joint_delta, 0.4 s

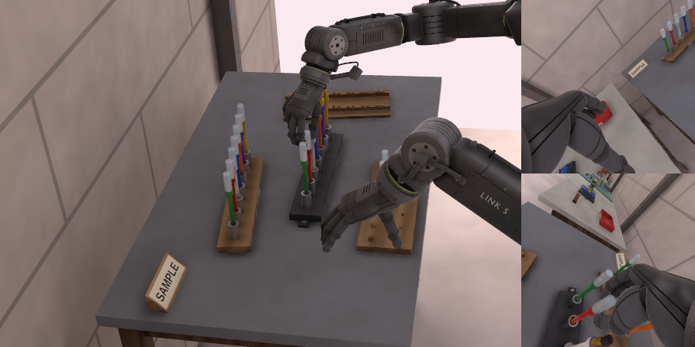R joints 65 38 -64 94 82 -63 -16, 552 -78 962, 1 4 -100, 44 90 4, 24, tips 12 21 104, 20 58 105, 5 57 105, -9 34 51, -18 32 47. L joints -66 73 94 125 88 -81 18, 364 437 1117, 0 0 -100, -100 0 0, 81, tips 13 10 103, 18 -89 104, 3 -90 105, -11 -90 102, -24 -88 86. Torso joints 725. Base. Camera 217 1435 1929, 23 -80 -56, -97 -22 -9

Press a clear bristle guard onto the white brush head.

R541512518561504452582501t500500500i500500500m501500500r500500504l500500502 B500500500
